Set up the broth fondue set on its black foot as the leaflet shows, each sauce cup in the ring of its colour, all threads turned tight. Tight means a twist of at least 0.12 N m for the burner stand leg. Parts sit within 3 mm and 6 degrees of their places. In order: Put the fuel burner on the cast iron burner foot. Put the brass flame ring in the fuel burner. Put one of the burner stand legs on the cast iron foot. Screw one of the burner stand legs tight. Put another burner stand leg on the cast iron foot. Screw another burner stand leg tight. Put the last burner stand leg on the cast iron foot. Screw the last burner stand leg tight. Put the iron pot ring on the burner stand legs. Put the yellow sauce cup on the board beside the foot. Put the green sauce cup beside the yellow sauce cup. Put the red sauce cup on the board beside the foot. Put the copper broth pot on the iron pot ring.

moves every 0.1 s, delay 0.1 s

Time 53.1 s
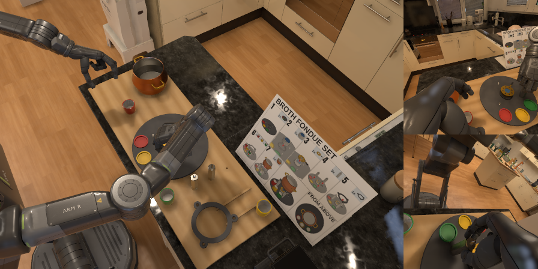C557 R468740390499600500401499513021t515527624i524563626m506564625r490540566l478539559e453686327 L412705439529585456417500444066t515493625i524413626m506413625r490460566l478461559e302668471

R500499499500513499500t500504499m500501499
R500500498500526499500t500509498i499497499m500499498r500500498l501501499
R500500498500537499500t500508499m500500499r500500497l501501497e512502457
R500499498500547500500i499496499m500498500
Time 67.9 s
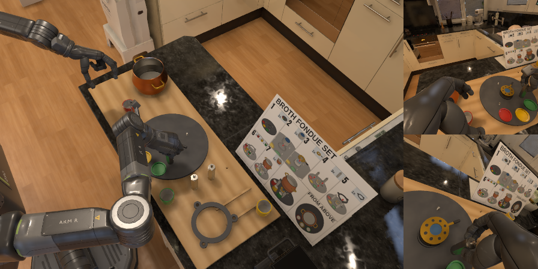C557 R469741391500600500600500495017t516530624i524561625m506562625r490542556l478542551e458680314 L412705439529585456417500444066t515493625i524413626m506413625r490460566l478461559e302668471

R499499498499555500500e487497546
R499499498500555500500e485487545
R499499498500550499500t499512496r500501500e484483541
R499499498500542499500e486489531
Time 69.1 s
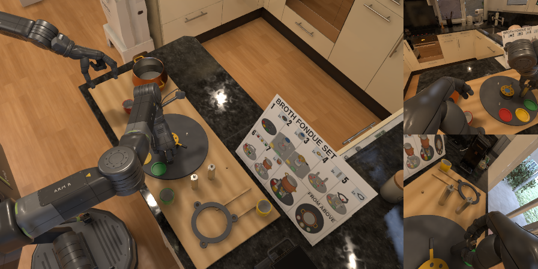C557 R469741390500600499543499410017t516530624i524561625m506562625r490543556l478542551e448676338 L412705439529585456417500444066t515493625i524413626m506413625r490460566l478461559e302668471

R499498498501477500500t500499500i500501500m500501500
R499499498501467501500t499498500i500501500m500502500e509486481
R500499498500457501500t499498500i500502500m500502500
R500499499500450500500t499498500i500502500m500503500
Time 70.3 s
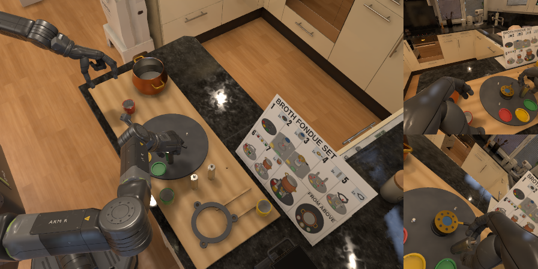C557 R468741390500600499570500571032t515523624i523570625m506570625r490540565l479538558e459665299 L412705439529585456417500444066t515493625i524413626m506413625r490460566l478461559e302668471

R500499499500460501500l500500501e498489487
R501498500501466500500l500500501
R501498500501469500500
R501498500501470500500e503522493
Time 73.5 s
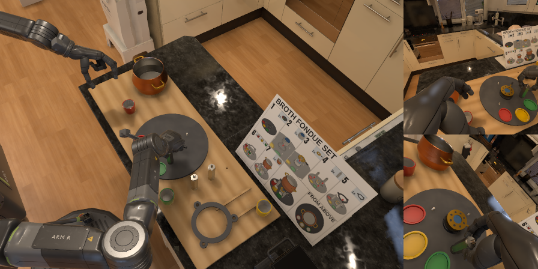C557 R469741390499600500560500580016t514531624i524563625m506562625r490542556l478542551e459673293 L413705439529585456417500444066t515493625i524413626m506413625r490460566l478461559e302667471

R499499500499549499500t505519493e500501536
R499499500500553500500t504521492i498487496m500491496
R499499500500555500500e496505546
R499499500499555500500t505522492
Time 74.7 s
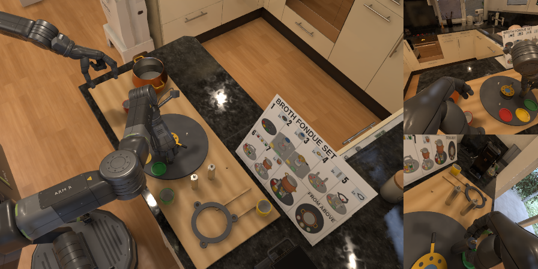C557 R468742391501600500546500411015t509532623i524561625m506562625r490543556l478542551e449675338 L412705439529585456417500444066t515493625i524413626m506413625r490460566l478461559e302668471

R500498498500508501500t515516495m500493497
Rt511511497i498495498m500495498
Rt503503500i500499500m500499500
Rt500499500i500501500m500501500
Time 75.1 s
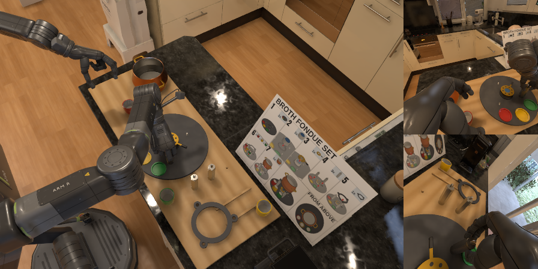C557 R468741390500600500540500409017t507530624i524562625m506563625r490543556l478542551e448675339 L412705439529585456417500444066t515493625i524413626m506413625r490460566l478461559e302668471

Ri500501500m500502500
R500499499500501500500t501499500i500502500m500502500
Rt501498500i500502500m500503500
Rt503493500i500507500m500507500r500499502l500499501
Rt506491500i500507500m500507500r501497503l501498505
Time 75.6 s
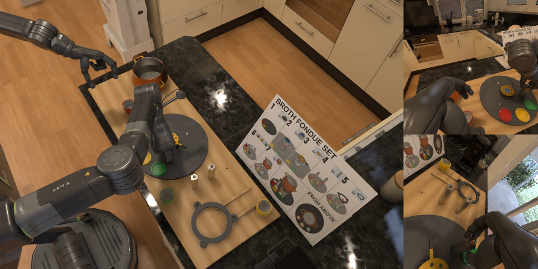C557 R469741390500600500540500408024t508527623i524566625m506567625r490542556l478542551e448675339 L412705439529585456417500444066t515493625i524413626m506413625r490460566l478461559e302668471

Rt506494500i500506500r500498506l500499503
Rt504498501r500499504l501498505
Rt502500501r500500503l501499504
Rr500500502
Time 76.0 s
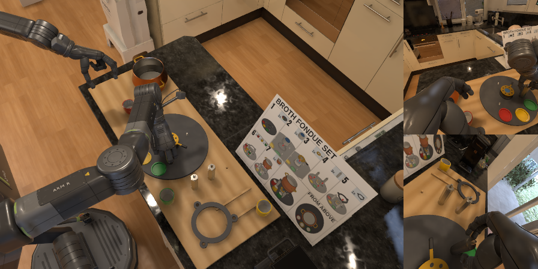C557 R469741390500600500540500408035t514521624i524571625m506571625r490540562l478539557e448675339 L412705439529585456417500444066t515493625i524413626m506413625r490460566l478461559e302668471

Rr500500502
Rt501500500r500500502l500500502
Rr500500502
Rr500500502
Rr500500502
hold
R499489497e500490499 L503501495502502500500
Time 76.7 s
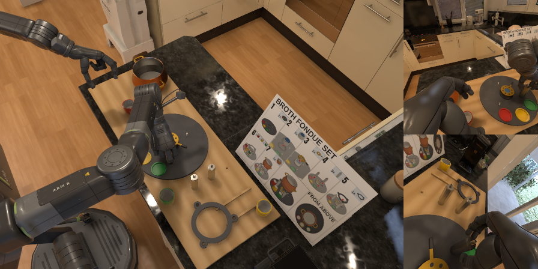C557 R468741390500600500540500408035t515521624i524571625m506572625r490540566l478539560e448675339 L412705439529585456417500444066t515493625i524413626m506413625r490460566l478461559e302668471

R499476495e500477496 L507504492504504501500
R499468485502493497500 L512508487506506502500
R497469471503484494500e517475457 L515511483508508503500
R496471459505477492500e520475442 L519511478510510503500
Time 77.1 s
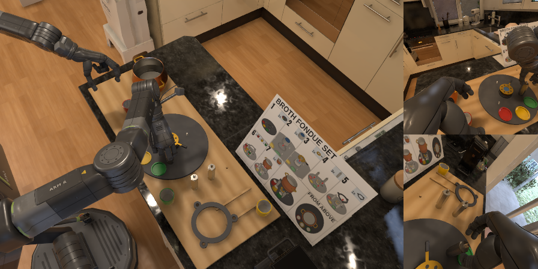C557 R468733387503600501546500411035t515521624i524571625m506572625r490540566l478539560e452665330 L416708436525588459414501450066t515493625i524413626m506413625r490460566l478461559e310667471

R495477453507474491500 L521514476512511504500
R494482451508472491500 L522517476512511504500
R494483450509470492500 L522516477513511504500
R494483450509470493500 L522516477513511504500
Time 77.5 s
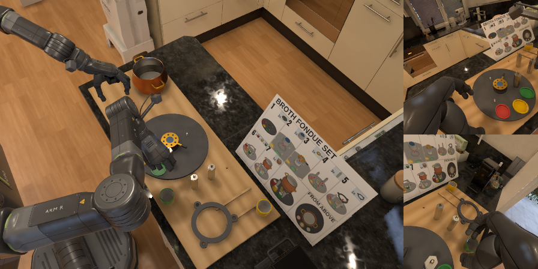C557 R467723369513598515575500434035t515521624i524571625m506572625r490540566l478539560e457657300 L424714428514595471407503464066t515493625i524413626m506413625r490460566l478461559e327665471

R494482449510470494500 L523516475513512504500
R494483450511471495500 L522516476512511504500
R495484452511472497500 L520515478511511503500
R495485455511474498500 L517513481510510503500e533495486
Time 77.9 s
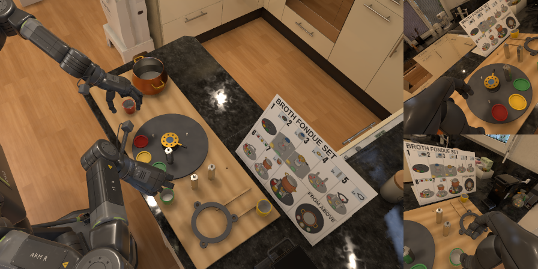C557 R465716349510593535596500471035t515521624i524571625m506572625r490540566l478539560e448662258 L433722419505599487402502480066t515493625i524413626m506413625r490460566l478461559e344664466

R496485457511474499500 L514511485508508502500
R496485459510475499500 L511508488507506501500
R497487468509480499500 L507506492505504501500
R498490478506486499500 L505504496503503501500
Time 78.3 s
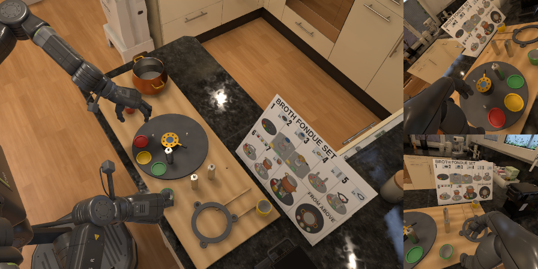C557 R464710333496587549600501506035t515521624i524571625m506572625r490540566l478539560e422679229 L439726413501600498400500492066t515493625i524413626m506413625r490460566l478461559e354663461

R499495490503493500500 L502502499
R500498497
hold
hold
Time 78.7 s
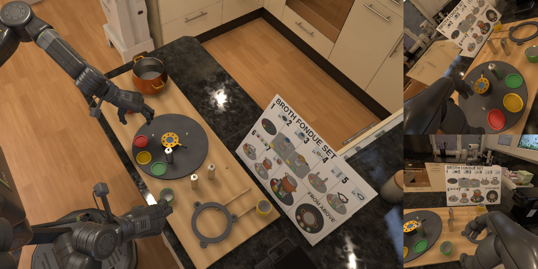C557 R463709329492585553599500515035t515521624i524571625m506572625r490540566l478539560e417682226 L440727412500600499400500493066t515493625i524413626m506413625r490460566l478461559e355663460

hold
hold
hold
R498499502 L499499501
hold
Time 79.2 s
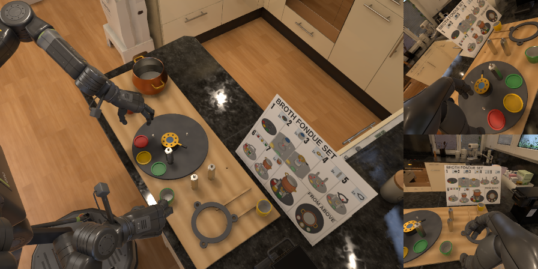C557 R464709328492585552599500515035t515521624i524571625m506572625r490540566l478539560e417682226 L440727412500600499400500493066t515493625i524413626m506413625r490460566l478461559e355663460

hold
R499499501
L499499501
hold
B501497500
B504489500
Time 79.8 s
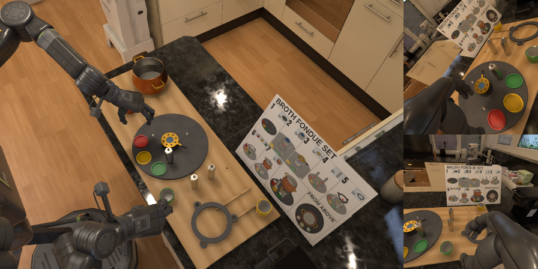C557 R463709329492585552599500515035t515521624i524571625m506572625r490540566l478539560e417682226 L440727412500600499400500493066t515493625i524413626m506413625r490460566l478461559e356663460

R500500500 B507478500
B510467500
B513459500
B516452500
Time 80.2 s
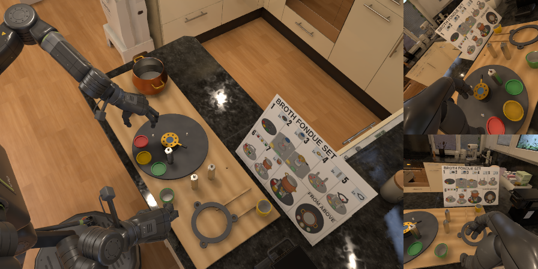C557 R471708322492585552599500515035t515521624i524571625m506572625r490540566l478539560e428682217 L448727406500600499400500493066t515493625i524413626m506413625r490460566l478461559e367663451

B517448499
B517447499
B517449500
B515454500
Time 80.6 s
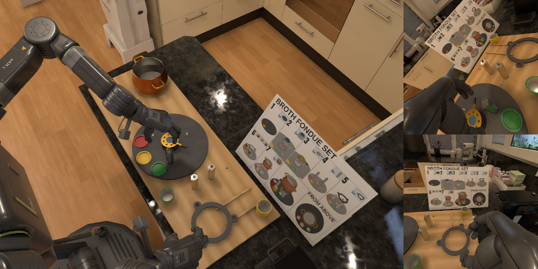C557 R492709306492585552599500515035t515521624i524571625m506572625r490540566l478539560e447682202 L469727390500600499400500494066t515493625i524413626m506413625r490460566l478461559e386663437

B512461500
B510470500
B507481500
B503492500
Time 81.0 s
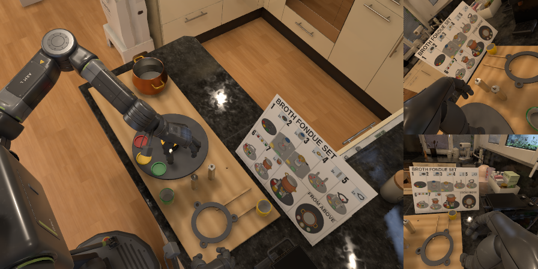C557 R505709296492585553599500515035t515521624i524571625m506572625r490540566l478539560e459682193 L482727379499600500400499494066t515493625i524413626m506413625r490460566l478461559e397663428

hold
hold
hold
hold
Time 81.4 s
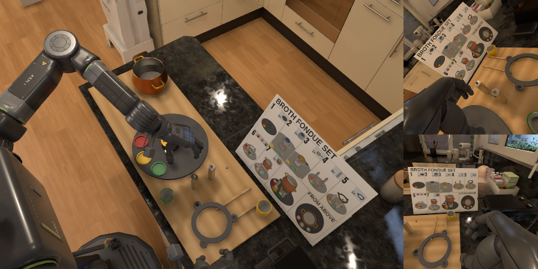C557 R505708297492585552599500515035t515521624i524571625m506572625r490540566l478539560e459682193 L482727380500600499400500493066t515493625i524413626m506413625r490460566l478461559e397663428

hold
hold
hold
hold
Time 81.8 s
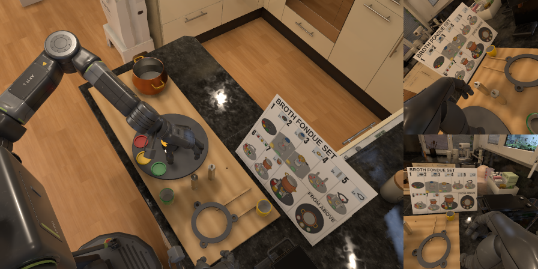C557 R506709295492585553599500515035t515521624i524571625m506572625r490540566l478539560e459682193 L483727379500600500400500494066t515493625i524413626m506413625r490460566l478461559e398663427

L503502493t500498500i500502500m500502500
R499499500 L510505484t500493500i500507500m500508500
L516508475t500489500i500512500m500512500
L518509473t500489500i500511500m500510500
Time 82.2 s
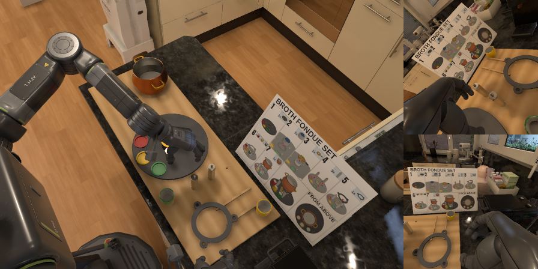C557 R505709296492585552599500515035t515521624i524571625m506572625r490540566l478539560e459682193 L485729375500600499400500494057t515490625i524417626m506418625r490460566l478461559e403664424

L514508478t500494500i500503500m500502500r500500499
L508505487t500501500i500502500m500501500r500499500
L502502495t500501500
Lt500491498i500507499m500506499r500500499l501500499
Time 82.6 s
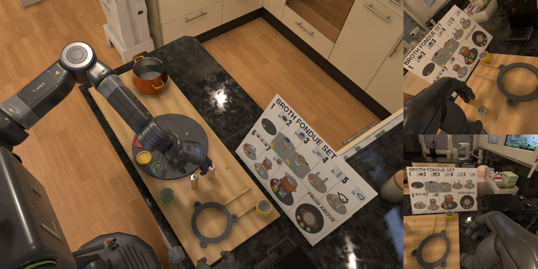C557 R506709295492585552599500515035t515521624i524571625m506572625r490540566l478539560e459682193 L491732367499600499400499493044t515483625i524424626m506424625r490460566l478461559e410666420

Lt500498500i500501500m500502500r500501500l501500500
L499499500t500493499i500503499m500503499r500500499
Lt500503501i500497501m500498501r500500501l500500501
Li500498500
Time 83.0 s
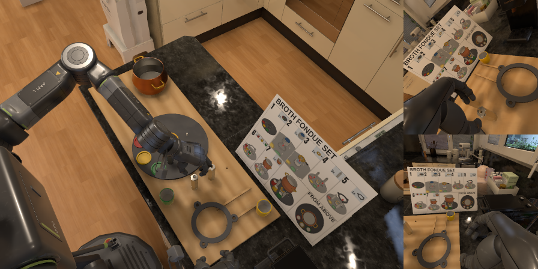C557 R505709295492585552599500515035t515521624i524571625m506572625r490540566l478539560e459682193 L491732367500600499400500494035t515478624i524428625m506427624r490460565l479461559e410666419

L499500501
L499507501e502500498
L499515501
L500520500
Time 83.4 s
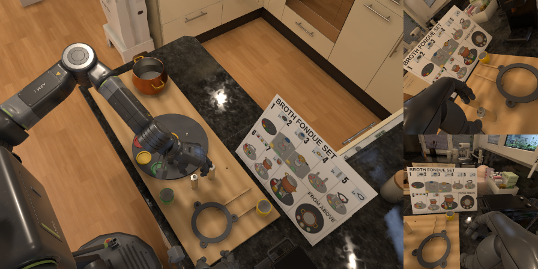C557 R505709295492585552599500515035t515521624i524571625m506572625r490540566l478539560e459682193 L491734367500600499400500494040t515480625i524426625m506425626r490460566l479461560e410667419

R499498501 L500521500t500496500i500502500m500503500
L500519500t500490500i500508500m500509500
L500514500t500487500i500511500m500512500
L499508500t500494500i500511500m500508500
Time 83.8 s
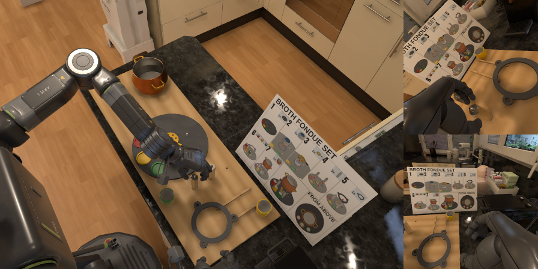C557 R506709295492585552599500515035t515521624i524571625m506572625r490540566l478539560e459682193 L491742366500600499400500493029t515475625i524430625m506431626r490460566l479461560e412672419

Lt500495500i500505500m500506500
Lt500497499i500500499m500502499
Lt501490497i499501499m500504498r500500498l500500499
L499500501t501485495i499504498m500506497r500500497l500500497
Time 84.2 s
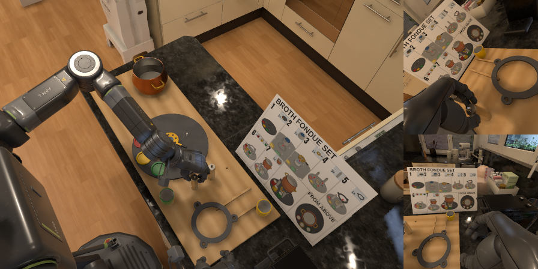C557 R505709295492585552599500515035t515521624i524571625m506572625r490540566l478539560e459682193 L491743366500600499400500494020t515471625i524436625m506436626r490460566l479461560e412673419

Lt501485495i499506498m500507497l501500497
Lt500486496i499507498r500500497
Lt500489497i499506499r500500497l501499497
Lt499491498i499504499m500506498
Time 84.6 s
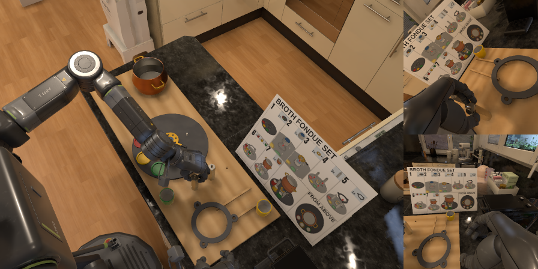C557 R506709295492585552599500515035t515521624i524571625m506572625r490540566l478539560e459682193 L491744366500600499400500494018t516469624i524436625m506436625r490460563l479461557e412673419

L499493501r500500497l500500498
L499481501m500505498r500500497l500500498
L499466500t500490497l500500498e497477500
L499452500
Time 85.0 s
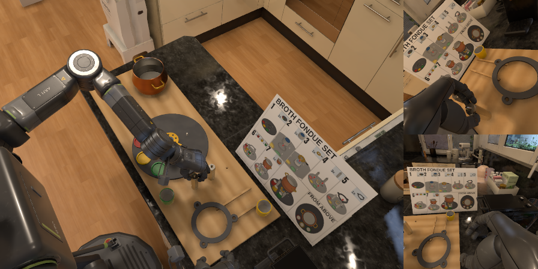C557 R506709296492585552599500515035t515521624i524571625m506572625r490540566l478539560e459682193 L491739367500600499400500494019t515470625i523436625m507436625r491460559l479460554e411669419

L498445502t500488497m499506498r499499498l500499498
L496444505t500487496i500505499m499507497
L490452511500494500500t500486496i500506499e487473503
L483466520500485500500m500508497r500498499l500499499e484476505
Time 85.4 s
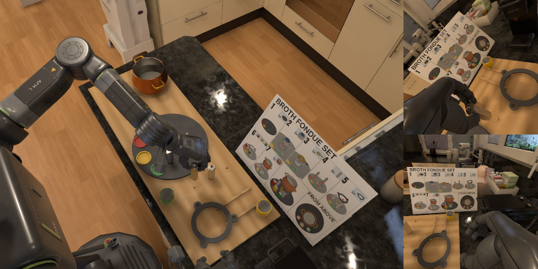C557 R506709295492585552599500515035t515521624i524571625m506572625r490540566l478539560e459682193 L491718368500600499400500493018t516469624i524436625m506436625r490459557l479459551e407657420

L477481528500476500500e483483507
L474493532500471500500e484488507
L473499532500469500500
L473501533500469501500
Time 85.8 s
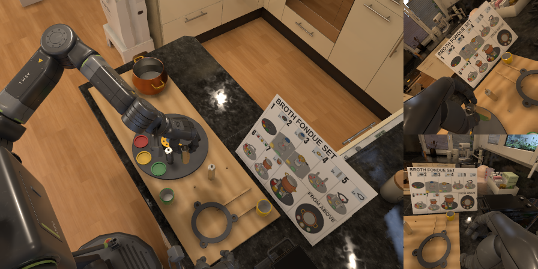C557 R505709296492585552599500515035t515521624i524571625m506572625r490540566l478539560e459682193 L481711379500600499409500460017t516469624i524437625m506436625r490458556l478458551e399651423

L473502533500469501500
L474502533500469501500
L473501534501468500500e491495503
L473501533501468501500e491495503
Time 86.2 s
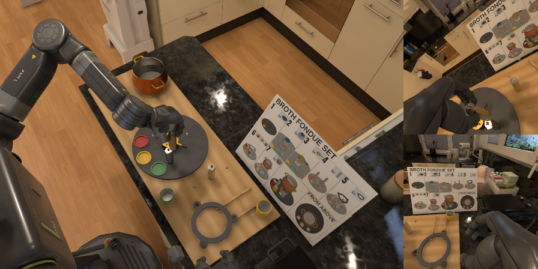C557 R505709295492585552599500515035t515521624i524571625m506572625r490540566l478539560e459682193 L471712392500600499435499424017t516469624i524437625m506436625r490458556l478458551e394650426

L473501533500468501500e491498504
L473502533500468501500e490501506
L473502534500468500500e490502506
L474505533500469500500e491503505
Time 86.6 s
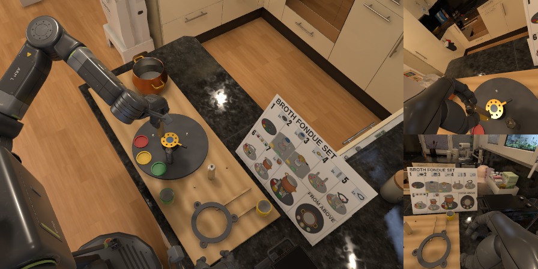C557 R505709295492585552599500515035t515521624i524571625m506572625r490540566l478539560e459682193 L460713405500600499474499403017t516469624i524437625m506436625r490458556l478458551e390650428

L476513530500473501500
L480525525500481501500
L486536517500489501500
L492544509
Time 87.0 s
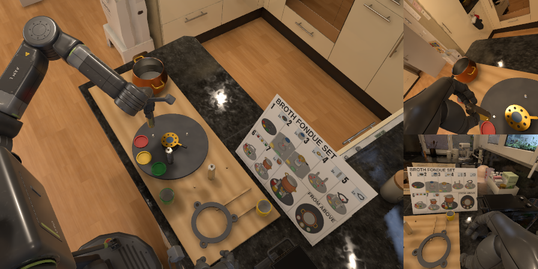C557 R505709295492585552599500515035t515521624i524571625m506572625r490540566l478539560e459682193 L451720416500600499508499400017t516469624i524437625m506436625r490458556l478458551e387656431

L497540503501499500500
L499530500e507513500
L500516499e505505499
hold
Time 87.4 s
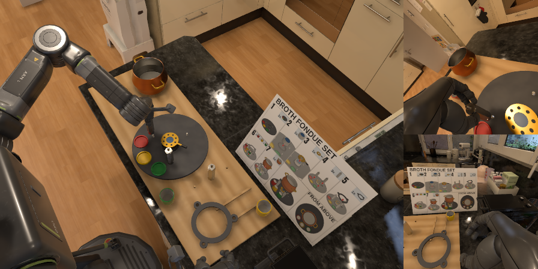C557 R506709296492585552599500515035t515521624i524571625m506572625r490540566l478539560e459682193 L450735417500600500510500401017t516469624i524437625m506436625r490458556l478458551e389662431

hold
hold
L500501500501500499500
L501502500502500498500
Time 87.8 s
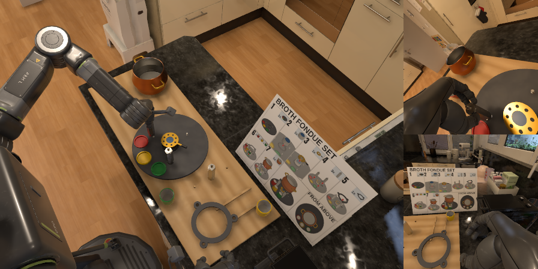C557 R505709295492585552599500515035t515521624i524571625m506572625r490540566l478539560e459682193 L450736417500600500510500401017t516469624i524437625m506436625r490458556l478458551e390662431

L501502499
L500501500
L499503501
L499505501
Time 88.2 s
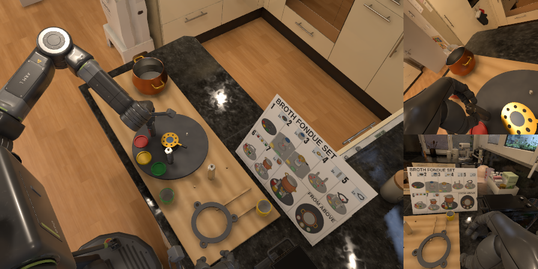C557 R506709295492585552599500515035t515521624i524571625m506572625r490540566l478539560e459682193 L451737417501600502510502401017t516469624i524437625m506436625r490458556l478458551e390663431

L499507501
L499507500
hold
L499500501500501499500
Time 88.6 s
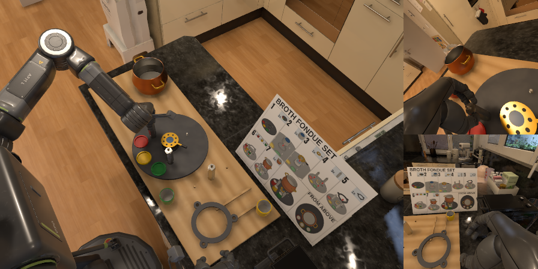C557 R505709295492585552599500515035t515521624i524571625m506572625r490540566l478539560e459682193 L451740417501600502510502401017t516469624i524437625m506436625r490458556l478458551e391664431

L499500501500505500500
L499500501500511500500
L499500501500521500500
L498500501500532499500t499487496i498505498r500499499e475495508
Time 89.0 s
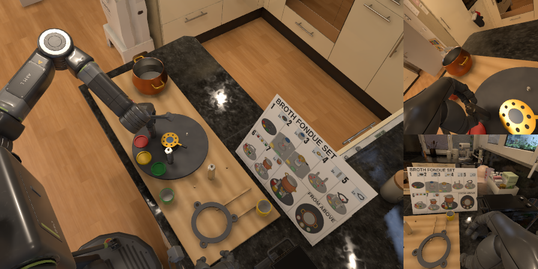C557 R505709295492585552599500515035t515521624i524571625m506572625r490540566l478539560e459682193 L451740417502600502499502400017t516469624i524437625m506436625r490458556l478458551e387664432

L498500501500542499500
L498500501499549500500
L498500501499552500500e448501511
L498500501500553499500
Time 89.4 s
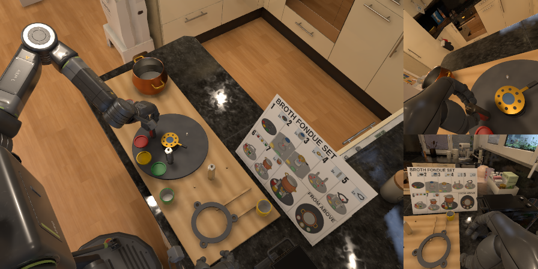C557 R505709295492585553599500515035t515521624i524571625m506572625r490540566l478539560e459682193 L450740417502600500442501418017t516468624i523437625m506436625r490457556l478458551e370663437

L498500501500550499500e457499504
L497501501500547500500e470492500
L498500501499540500500t498488496e483486498
L498500501499532499500
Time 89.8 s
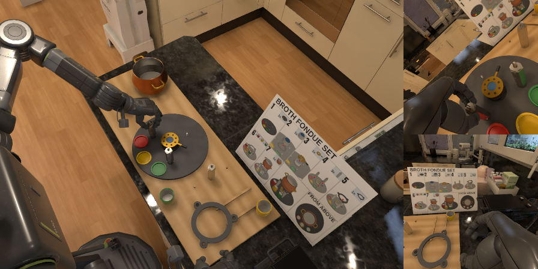C557 R505709296492585552599500515035t515521624i524571625m506572625r490540566l478539560e459682193 L450740417502600499403501474017t516468624i523436625m506436625r490457556l478458551e357660438

L498500501499526499500
L499500501500524500500
L499500501500524500500e500508501
L499500502500525500500e493526505
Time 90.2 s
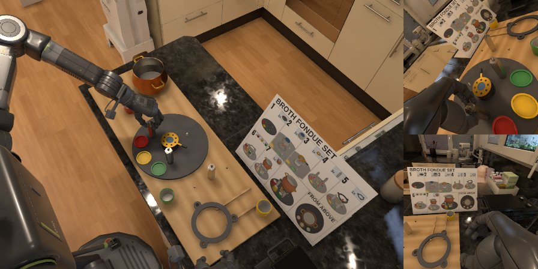C557 R505709296492585552599500515035t515521624i524571625m506572625r490540566l478539560e459682193 L450740417501600498401502511017t516468624i523436625m506436625r490457556l478458551e357658437

L499500502499526500500e493535506
L499500502500527500500
L499500502500532500500t497489497
L499500501500539500500
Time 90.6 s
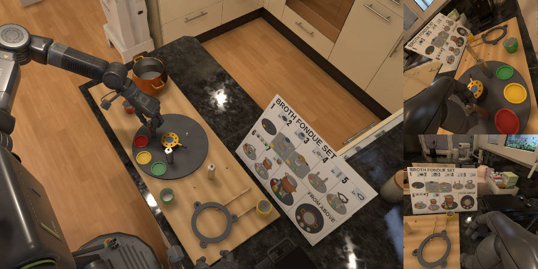C557 R505709296492585552599500515035t515521624i524571625m506572625r490540566l478539560e459682193 L450740417501600497412502547017t516468624i523436625m506435625r490457556l478458551e357670439

L499500502500546500500
L500500502500551500500e541511497
L500500502500553500500
L500500502500554500500e552505490
